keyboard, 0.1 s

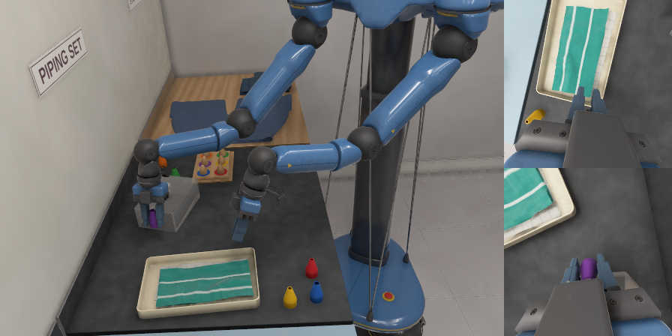R -352 813 1019, -4 97 -25, -99 0 16, 34. L -88 773 897, -35 91 -20, -11 17 98, 16. Base. Camera 1692, -3 53 85, 100 6 0

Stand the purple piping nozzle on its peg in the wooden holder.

R> a1 r21 x5
